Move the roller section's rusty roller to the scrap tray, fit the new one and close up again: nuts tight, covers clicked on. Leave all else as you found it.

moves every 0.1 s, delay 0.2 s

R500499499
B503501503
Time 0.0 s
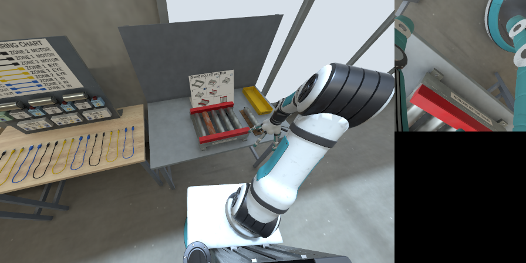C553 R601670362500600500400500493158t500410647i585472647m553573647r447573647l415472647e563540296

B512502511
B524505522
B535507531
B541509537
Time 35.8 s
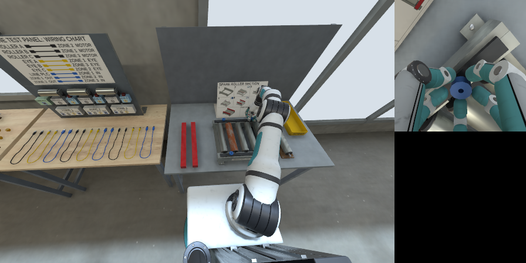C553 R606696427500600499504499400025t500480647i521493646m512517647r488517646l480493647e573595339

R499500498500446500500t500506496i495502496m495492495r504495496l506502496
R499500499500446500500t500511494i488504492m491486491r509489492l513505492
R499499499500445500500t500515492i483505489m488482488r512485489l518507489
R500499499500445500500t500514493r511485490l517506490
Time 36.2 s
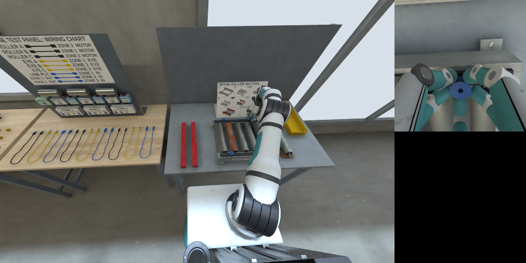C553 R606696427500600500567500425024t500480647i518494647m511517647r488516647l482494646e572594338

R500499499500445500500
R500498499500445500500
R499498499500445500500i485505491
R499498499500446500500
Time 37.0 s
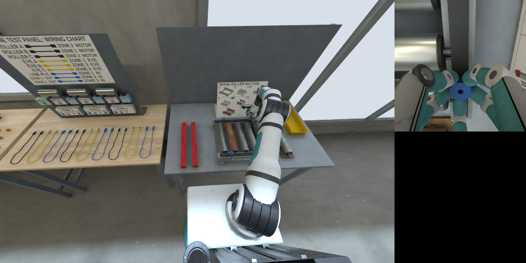C553 R606696427500600500565500576021t500482646i517495645m511516647r488515646l482494646e572594338

R499499499500445500500i484504491r512486490l517505491
R499498499500445500500
R499498499500446500500
R499499499500446500500
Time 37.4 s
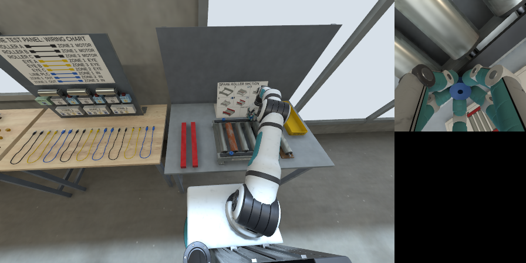C553 R606696427500600500490500599021t500482647i517494645m511516647r488515646l482494646e572594338

R499499499500445500500
R499499499500445500500
R499499499500445500500
R499499499500445500500
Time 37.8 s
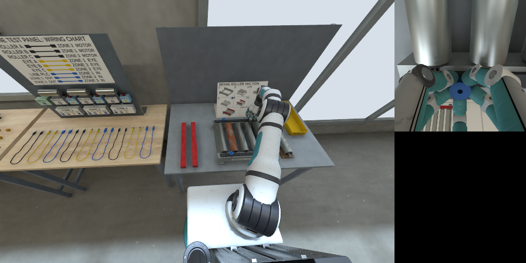C553 R606696427500600500422500562021t500482647i517494645m511515647r488515646l482494646e572594338

R499499499500445500500
R499499499500446500500i485505491m488484489r512487490
R499498499500446500500
R499498499500445500500
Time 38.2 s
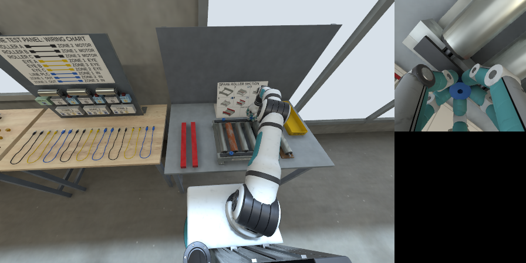C553 R606696427500600500401500486021t500482647i517494646m511515647r489515646l482494646e572594338

R499499499500445500500
R499499499500457500500
R499499499500479500500
R499499499500494500500
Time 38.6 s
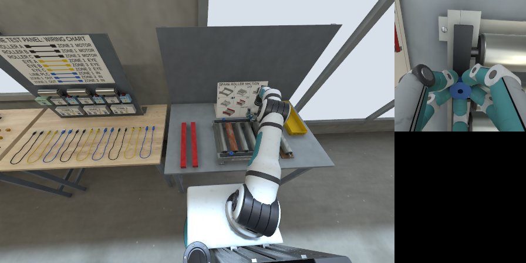C553 R606696427500600500439500420021t500482647i517494646m511516647r489515646l483494646e572594338

hold
hold
Rt500507497i492503496m494491495r506493496l509502496
Rt500499500i499500500m500499500r500499500l501500500
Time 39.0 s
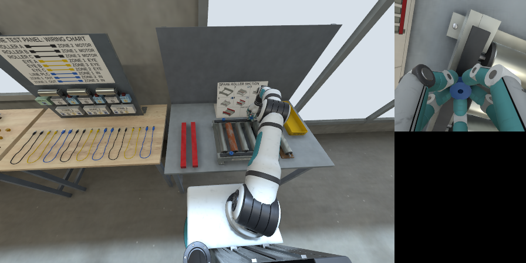C553 R606696427500600500448500414021t500482647i517494646m511516647r489515646l483494646e572594338

Ri501500500m500501500r500501500l499500500
R499499499500504500500r500501500
R499499499500523500500t500500499i500500499m500501499r500501499l499500499
R499499498500542500500t500499499i500500499r499501499
R500499498501552500500t500495500i504499500m503504500r497503500l495498500
R500499498501554500500t500493500i506500500m503504500r496504501
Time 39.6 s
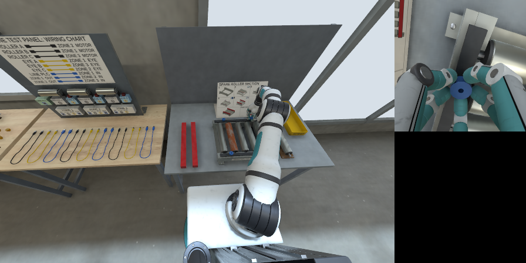C553 R605696427500600500431500428025t500480647i520492646m512517647r489517646l481494646e572594338

R500499499500555500500
R500499499500555500500t500498500i502500501
R500499499500555500500t500501500l499499500
R500498499500555500500t500501500
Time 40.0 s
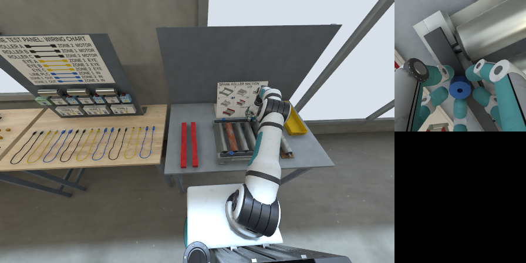C553 R606696427500600500400500499036t500473647i525492646m515521647r485520646l476493646e572594338

R500499499500555500500
R500499499501554500500
R499499499501554500500
R499498499500555500500
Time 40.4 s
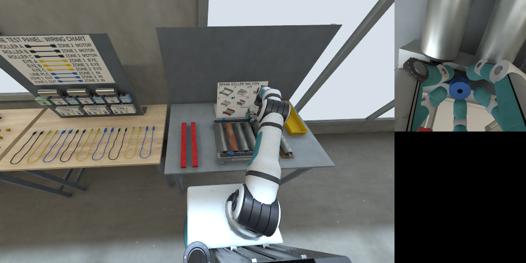C553 R606696427501600500430501572036t500474647i525492647m515521647r485521646l476492646e572594338

R499499499500555500500
R500499499500554500500
R500499499501554500500
R500499499501555500500
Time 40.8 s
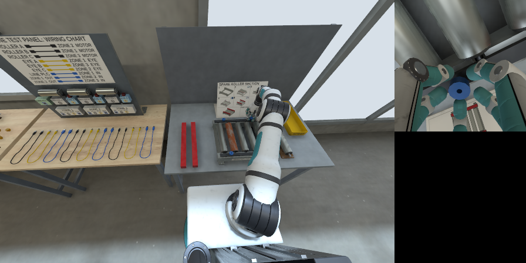C553 R606696427501600500503500600036t500474647i525492647m515521647r485521646l476492646e572594338

R500498498500555500500
R500499498500555501500
R500499499501555500500
R500499499501554500500
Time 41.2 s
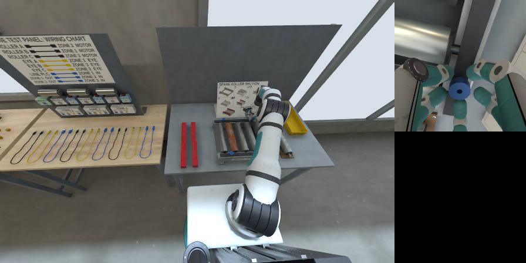C553 R606696427501600500567500574036t500474647i525492647m515521647r485521646l476492646e572594338

R499498499500554500500
R500499499500555500500
R500499499500555500500
R500499499501554500500
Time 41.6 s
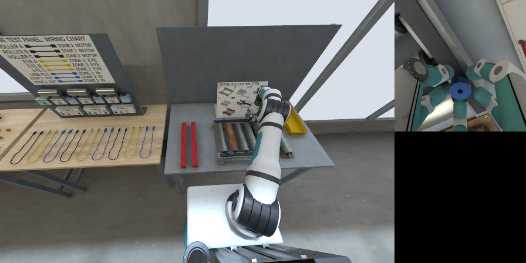C553 R606696427500600500600500504036t500474647i525492647m515521647r485521646l476492646e572594338

R499499499501554500500
R499498499500555500500
R499499499500555500500
R500499499500555500500
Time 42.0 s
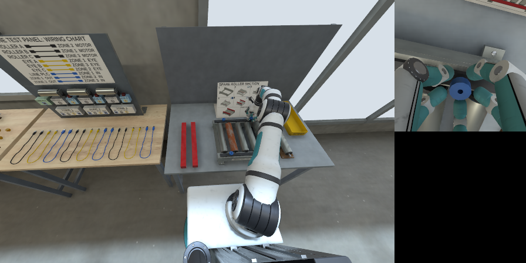C553 R606696427500600500565500424036t500474647i525492647m515521647r485521646l476492646e572594338

R500499499500554500500
R500499499501540500500
R499499498500519500500
R500498498500505500500
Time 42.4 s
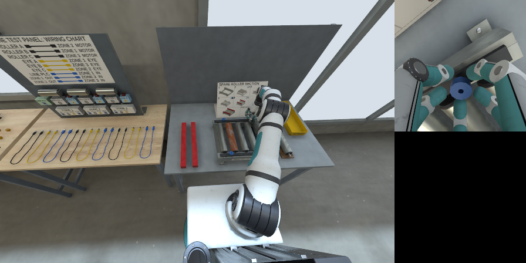C553 R606696427500600500500500400036t500474647i525492647m515521647r485521646l476492646e572594338

R500499499
Ri499500499m500499499
Rt500504500i495501499m498496499r502497500l503501500
Rt500507500i492503500m496493500r504494500l506502500
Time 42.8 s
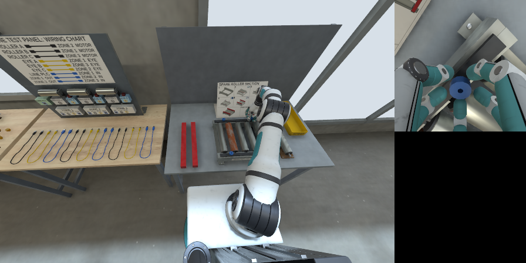C553 R606696427500600500483500401036t500474647i525492647m515521647r485521646l476492646e573594338

R499499499500487500500t500510500i490503500m494492500r506492500l509503500
R499498499500466500500t500502499i498501499m499499499r502498499l502501499
R499499499500452500500t500505497i492502495m496494496r505494496l507503496
R500499499500447500500t500509494i486504491m492488491r509489491l513505492
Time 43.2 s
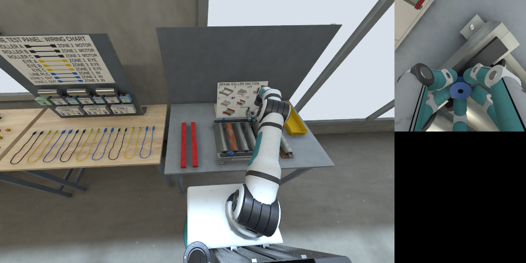C553 R606696427500600500506500400024t500480647i519494648m512517647r488516647l481493647e572594338

R500498499500445500500t500512493i483505489m491485490r510487490l515505491
R500498499500445500500t500511494i484505491
R499497499501445500500l514504492
R499497499501445500500t500510495r510488492
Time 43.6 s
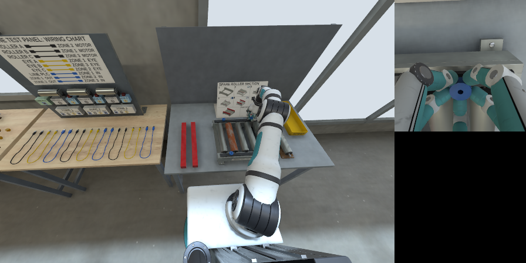C553 R606696427500600499575499434021t500482645i518495645m511516645r489515645l482494645e572594338

R500497499500446500500
R499497499500446500500
R499497499500445500500
R499497499500445500500
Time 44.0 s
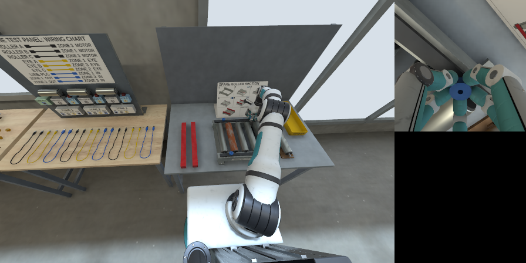C553 R606696427500600500600500498021t500481645i518495646m511516645r489515645l482494645e572594338

R499497499500445500500
R499497499500445500500
R499497499500446500500i485504491m493486491r510488491
R499497499500446500500
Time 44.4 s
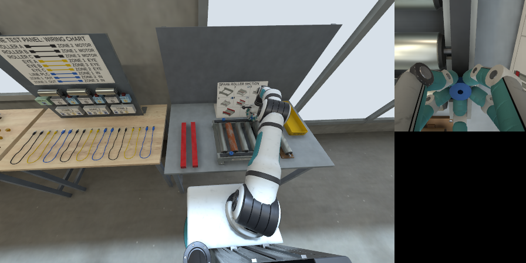C553 R606696427500600500571500571021t500481645i518495646m511516645r489515646l482494645e572594338

R499497499500445500500
R499497499500445500500
R499497499500445500500
R499497499501445500500
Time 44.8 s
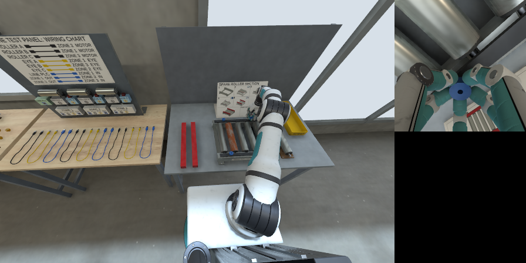C553 R606696427500600500489500599021t500481646i518494646m511515645r489515645l482494645e572594338

R499497499501445500500
R499497499500446499500
R499497499500446499500t500511494i485506491m494486492r510489492l514503492
R499497499500445500500
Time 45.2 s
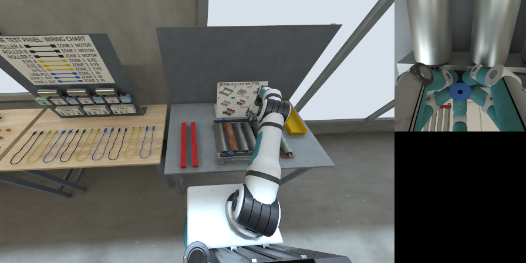C553 R606696427500600500421500561021t500481646i518494646m511515645r489514645l482494645e572594338

R499497499500445500500
R499497499500445500500
R499497499500445500500
R500497499500446500500
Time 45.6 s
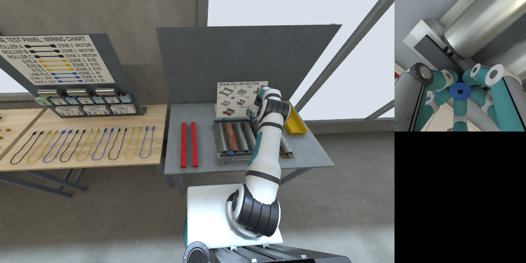C553 R606696427500600500401500485021t500481646i518494646m512515645r489515645l483494645e572594338

R500497499500446500500
R500497499500450500500
R500497499500469500500
hold
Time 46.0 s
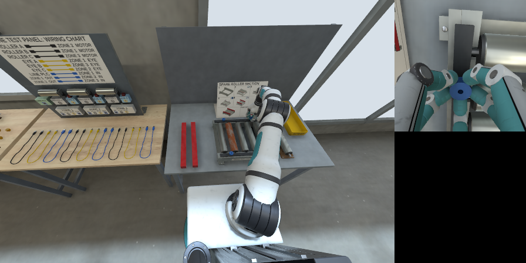C553 R606696427500600500434500425021t500481646i518494646m512515645r489515645l483494645e572594338

Rt500509495i487504493m494489494r508491494l511501494
Rt500507496i489504494m495491495r506493495l509501496
Rt500505497i492503496m497493496r504495496l506501497
Rt500502499i498501499m499498499r501498499l502500499
R499498499t500499500i500500499m500500499r500499500l500500499
Ri501500500m500500499r500500499
R499498498501505500500t500499500m501500500r500500499l499500500
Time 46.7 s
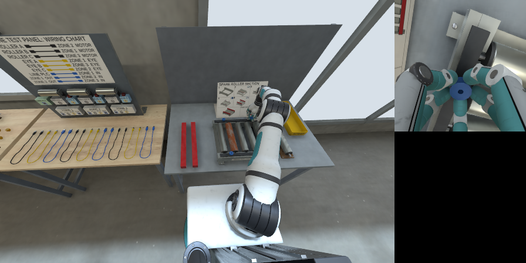C553 R606696427500600500448500415024t500480646i519494646m512517646r488516646l481494645e572594338

R500498498501524500500t500499500r500501500
R500499499500544500500t500497500i503499500m502502500r498503500l497499500
R499500499500553500500
R499500499500554500500
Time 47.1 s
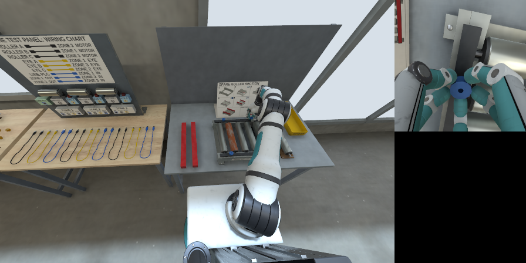C553 R606695427500600501429501429026t500479646i520494646m513517646r488517646l480494645e572593338

R500499498500555500500t500498500i502499500m501502500r498502500l498499501
R500499498500555501500m501502501r498502501l498499501
R500499499500554500500t500498501i501499500l498499501
R500499499500554500500
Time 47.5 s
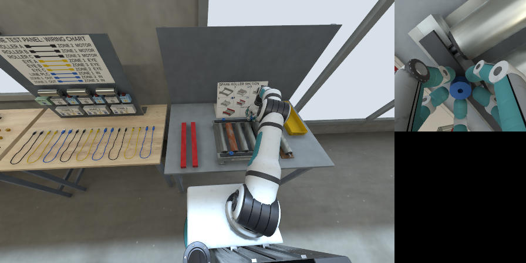C553 R606696427501600500400501502032t500476646i523493646m515519646r486520645l478493646e572594338

R499499499500555500500i501500500
R500498499501555500500l499500500
R500499499501555500500
R500499499500554500500
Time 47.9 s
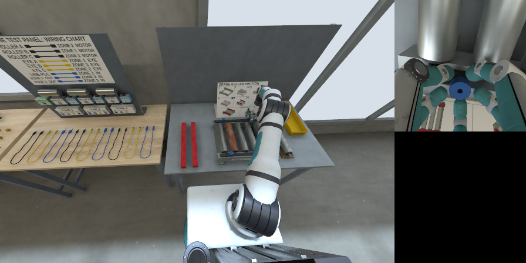C553 R606696427500600500432500573035t500474647i524492646m515520647r485521646l476492646e572594338

R499499498500554501500
R499499499500555500500
R500498499500555500500
R500499499500554500500
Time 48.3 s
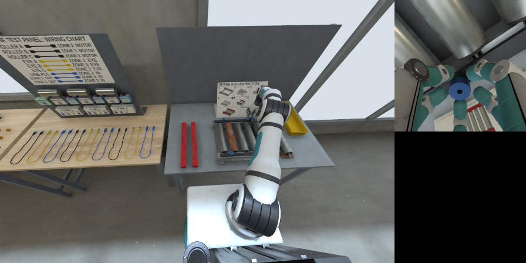C553 R606696427500600500505500600035t500474647i524492646m515521647r485521646l476492646e572594338

R500499499501554500500
R499499498501555500500
R499498499500555500500
R500498499500555500500
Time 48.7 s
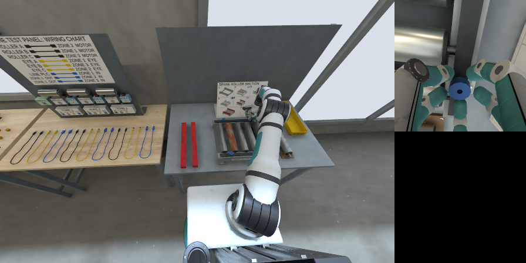C553 R606696427500600500581499558035t500474647i525492646m515521647r485521646l476492646e572593338

R500500499500554500500
R500499499501554500500
R500499499501555500500
R500498499500555500500
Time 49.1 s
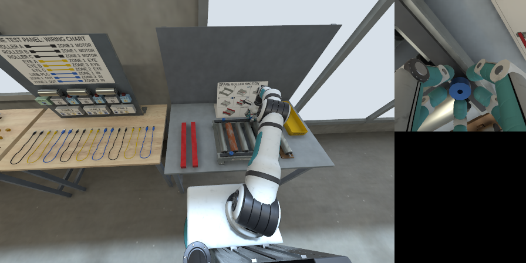C553 R606696427500600500598500482035t500474647i525492646m515521647r485521646l476492646e572594338

R500499498500555500500
R499499498501554500500
R499498499501554500500
R500498499500555500500
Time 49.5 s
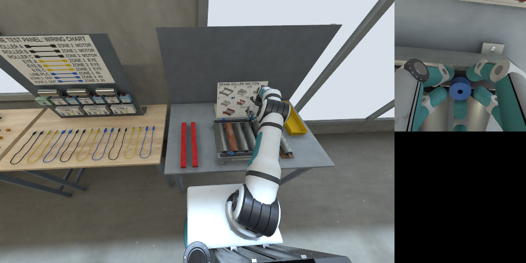C553 R606696427500600500563500422035t500474647i525492646m515521647r485521646l476492646e572594338

R500500499500554500500
R500499499500538500500
R499499499500517500500
hold
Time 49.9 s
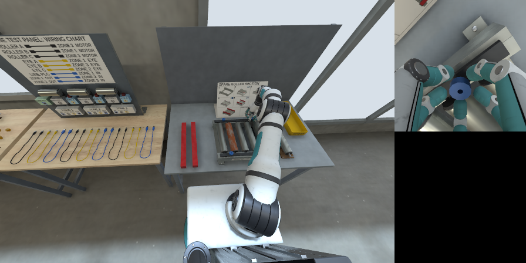C553 R606696427500600500491500400035t500474647i525492646m515521647r485521646l476492646e572594338

hold
R500498499t500501500m499500500
R500498499500497500500t500505500i497501500m497497500r502497500l503501500
R500498499500479500500t500508500i493502500m495494500r504494500l506502500
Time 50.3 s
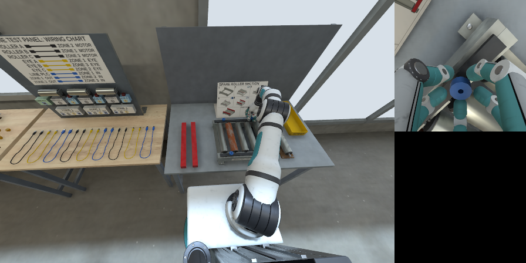C553 R606696427500600500483500401035t500474647i525492646m515521647r485521646l476492646e572594338

R500499499500459500500t500506500i490503500m494492500r506492500l509503501
R500499499500449500500t500506500i495501500m497495500r503496500l509503500
R499499498500446500500t500501499m500500499r501500500l505502500
R499500498500445500500t500506497i494502497m496493496r505495496l505502496
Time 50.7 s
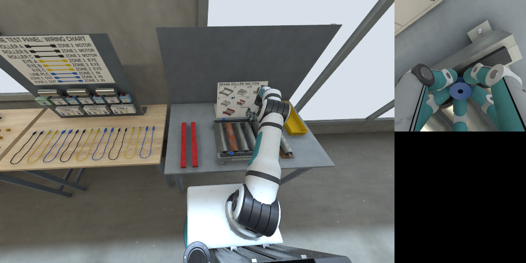C553 R606695427500600500523500403024t500480647i518494647m511517648r488516647l481494647e572594338

R500500499500445500500t500510494i487504492m491487491r509489492l511504492
R500499499500446500500t500514492i481506488m488482488r512484489l517506488
R500499499500446500500l517506490
R500498499500445500500i482505490r512486490
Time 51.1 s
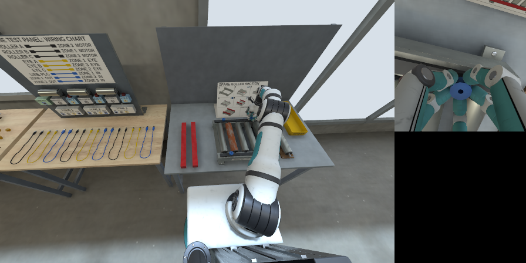C553 R606696427500600500590500457021t500482646i518495646m511516647r488515646l483494646e572594338

R500498499500445500500r513486490
R500498499500445500500i482504490
R500498499500445500500
R500498499500445500500
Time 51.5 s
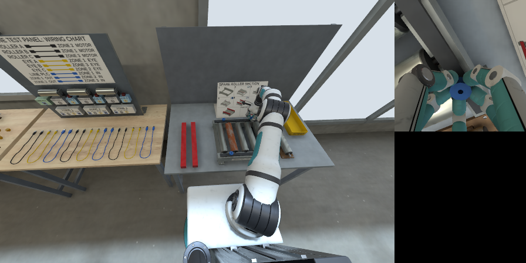C553 R606696427500600500597500526021t500482646i518495646m510516647r488514646l483494646e572594338

R500498499500446500500
R500498499500446500500
R500498499500445500500i482503490r514487490l516508490
R500498499500445500500
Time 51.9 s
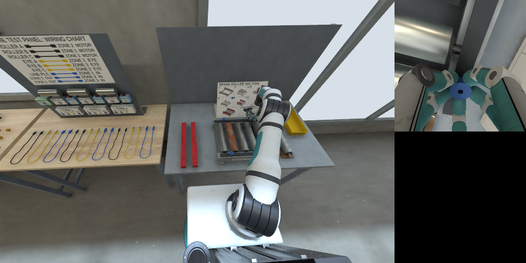C553 R606696427500600500549500587021t500482646i518495646m510516646r488514646l483494646e572593338

R499498499500445500500
R499498499500445500500
R499498499500445500500
R499498499500446499500
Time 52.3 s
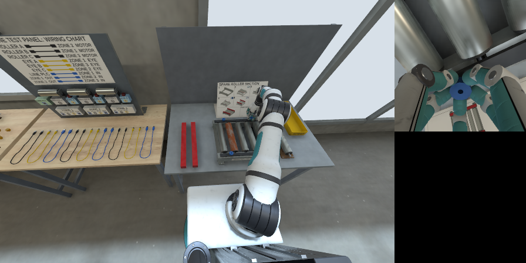C553 R606696427500600500461500592021t500482646i517494646m511515647r489515646l483495646e573593338

R499498499500446499500
R499498499500445500500i482505490l516505491
R499498499500445500500
R499498499500445500500
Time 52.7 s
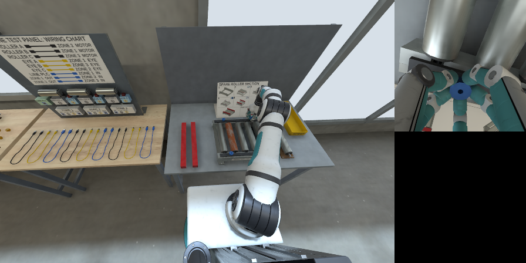C553 R606696427500600500411500546021t500482646i517494646m511515646r489515646l483495646e572593338

R499498499500445500500
R499498499500445500500
R499498499500446500500
R499498499500446500500
